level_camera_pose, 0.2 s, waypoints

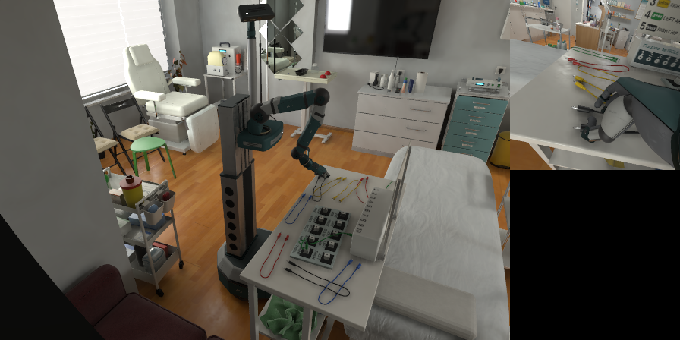R 389 1045 1742, 33 87 37, 75 0 -66, 13, tips 17 28 107, 17 67 108, 6 43 75. Base. Camera 1915, -1 49 87, 100 3 0
R597761686533587537575500434013t500500500i500500500m500500500 B500500500

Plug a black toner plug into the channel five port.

R597761686533587537575500434014t500498500i500498500m500500499
